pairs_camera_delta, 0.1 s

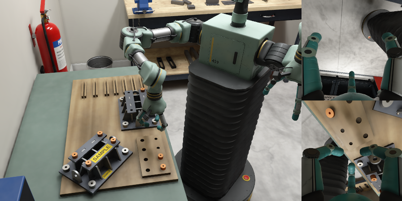R 15 104 1187, 1 80 60, -63 -46 63, 41, tips 0 -28 132, 25 14 132, -25 14 132. L 462 0 947, 1 80 60, -76 -39 53, 142, tips 0 82 147, 71 -41 147, -71 -41 147. Base. Camera 1753, -1 -80 -60

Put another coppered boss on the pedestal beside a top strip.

R: position x=+12 y=+45 z=-32 rotation rx=-0.4 ry=-0.1 rz=+0.1 grip=+1 thumb thumb_x=+0 thumb_y=+0 thumb_z=+0 index index_x=+0 index_y=+0 index_z=-1 middle middle_x=+0 middle_y=+0 middle_z=+0 | L: position x=+0 y=+0 z=+0 rotation rx=-0.1 ry=+0.0 rz=+0.0 | base forward=+0 left=+0 turn_left=+0.0
